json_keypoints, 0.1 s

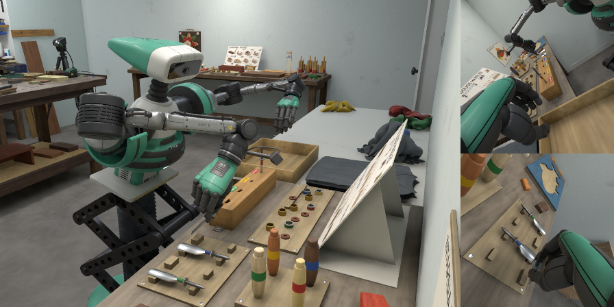R 475 -312 87, -28 -1 -96, 0 -100 1, 0, tips 15 37 124, 16 56 125, 6 44 71, -10 40 63, -21 40 57. L 427 291 150, 3 -34 -94, -8 94 -34, 34, tips 15 -22 125, 21 -71 125, 4 -71 126, -12 -72 122, -27 -74 109. Base. Camera 901 -1038 524, -43 84 -32, 89 45 0
{"right": {"points": [508.2, -310.9, 202.0, 475.1, -301.9, 86.5, 475.2, -321.9, 86.7], "thumb": [15.0, 36.9, 124.0], "index": [16.1, 55.9, 125.4], "middle": [6.4, 43.8, 71.2], "ring": [-9.6, 40.1, 63.1], "little": [-21.4, 40.0, 56.9]}, "left": {"points": [424.2, 331.7, 262.4, 425.2, 316.2, 140.3, 429.6, 265.3, 158.9], "thumb": [15.2, -21.9, 124.6], "index": [21.0, -71.3, 125.3], "middle": [4.0, -71.2, 125.6], "ring": [-12.4, -72.2, 121.6], "little": [-27.4, -74.3, 109.2]}, "base": [0.0, 0.0, 0.000]}

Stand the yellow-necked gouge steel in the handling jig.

{"right": {"points": [507.7, -309.5, 217.5, 474.3, -299.7, 102.3, 474.7, -319.7, 102.2], "thumb": [15.7, 39.8, 123.0], "index": [17.0, 52.8, 124.4], "middle": [6.3, 43.8, 71.0], "ring": [-9.6, 40.2, 63.0], "little": [-21.2, 40.0, 56.7]}, "left": {"points": [424.2, 331.9, 262.5, 425.2, 316.3, 140.5, 429.7, 265.5, 159.1], "thumb": [14.8, -22.4, 125.0], "index": [21.0, -71.7, 125.4], "middle": [4.1, -71.4, 125.6], "little": [-27.4, -74.5, 109.3]}}
